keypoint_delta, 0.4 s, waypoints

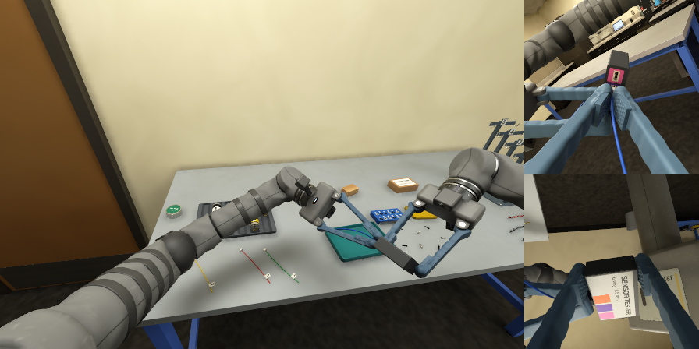R 278 355 269, -72 51 -47, 52 -4 -85, 53. L 222 332 289, 59 -1 -80, -58 69 -44, 0. Camera 599, 0 53 85, 100 0 0

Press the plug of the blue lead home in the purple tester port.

R500499500506501493495501509 L512504499480491489481491488
